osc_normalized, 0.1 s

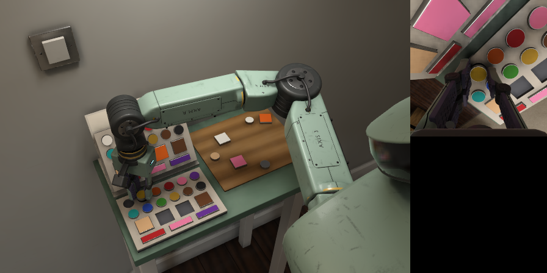R 654 199 42, 0 0 -100, -75 -66 0, 24. Base. Camera 63 354 833, 61 -35 -72, -51 -86 -1

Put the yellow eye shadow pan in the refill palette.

[0.000, 0.003, -0.015, 0.000, 0.000, 0.000, 0.69, 0.000, 0.000, 0.000]
